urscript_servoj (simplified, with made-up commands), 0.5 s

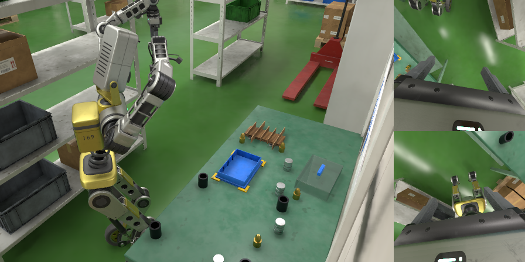R joints 143 11 -91 90 -38 98 -97, 277 21 376, 0 0 -100, 0 -100 0, 110. L joints -2 145 11 64 141 -115 -7, 326 433 466, 0 0 -100, 0 100 0, 110. Torso joints 389. Base. Camera 45 -1303 1059, 24 79 -57, 96 -28 1
right: servoj([2.4929, 0.1899, -1.5880, 1.5686, -0.6620, 1.7110, -1.7008])
right: rq_move(0)
left: servoj([-0.0277, 2.5337, 0.1859, 1.1228, 2.4662, -2.0095, -0.1209])
left: rq_move(0)
set_torso([0.389])
set_base([0.000, 0.000, 0.0000])

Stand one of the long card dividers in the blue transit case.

right: servoj([2.4936, 0.1929, -1.5872, 1.5703, -0.6620, 1.7117, -1.7007])
left: servoj([-0.0263, 2.5348, 0.1864, 1.1234, 2.4666, -2.0108, -0.1200])
set_base([0.092, 0.000, -0.0008])
